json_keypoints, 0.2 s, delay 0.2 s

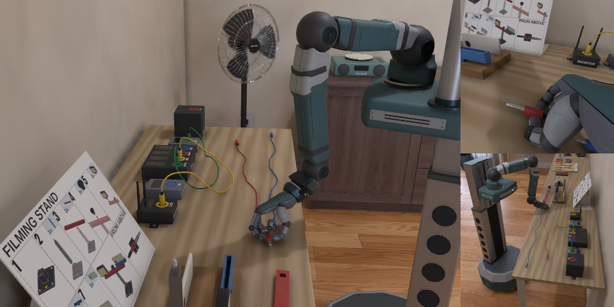R 294 420 4, -19 55 -81, 95 33 0, 2, tips 18 34 106, 18 57 107, 7 44 64. Base. Camera -105 1453 698, 41 -83 -38, -90 -44 1
{"arm": {"points": [316.7, 354.1, 101.5, 283.5, 416.4, 3.8, 304.4, 423.6, 3.8], "thumb": [18.1, 33.5, 106.1], "index": [18.4, 57.4, 107.3], "middle": [6.5, 43.9, 64.4]}, "base": [0.0, 0.0, 0.000]}

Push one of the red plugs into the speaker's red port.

{"arm": {"points": [333.5, 330.9, 164.9, 309.9, 389.5, 62.4, 328.7, 396.2, 63.8], "thumb": [18.1, 38.5, 104.1], "index": [19.4, 52.4, 105.3], "middle": [6.5, 44.9, 62.4]}}
